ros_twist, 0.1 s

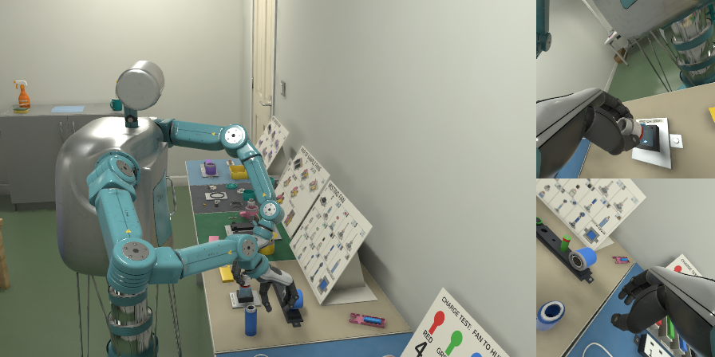R 482 -301 133, 0 0 -100, 97 26 0, 28, tips 16 25 124, 24 68 125, 6 68 125. L 389 -71 83, 0 -1 -100, 66 75 -1, 25, tips 15 -26 124, 24 -67 125, 6 -67 125. Base. Camera 440 -1494 920, 1 94 -34, 100 0 2

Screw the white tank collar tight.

right_twist: {linear: {x: 0.000, y: 0.000, z: 0.000}, angular: {x: 0.00, y: 0.00, z: 0.00}}
right_gripper: {position: 0.028}
right_thumb: {thumb_x: 0.000, thumb_y: 0.000, thumb_z: 0.000}
right_index: {index_x: 0.000, index_y: 0.000, index_z: 0.000}
right_middle: {middle_x: 0.000, middle_y: 0.000, middle_z: 0.000}
left_twist: {linear: {x: -0.001, y: 0.001, z: -0.007}, angular: {x: 0.00, y: 0.01, z: -1.44}}
left_gripper: {position: 0.010}
left_thumb: {thumb_x: 0.000, thumb_y: 0.020, thumb_z: 0.010}
left_index: {index_x: 0.010, index_y: -0.019, index_z: 0.009}
left_middle: {middle_x: 0.000, middle_y: 0.000, middle_z: 0.000}
cmd_vel: {linear: {x: 0.000, y: 0.000}, angular: {z: 0.00}}
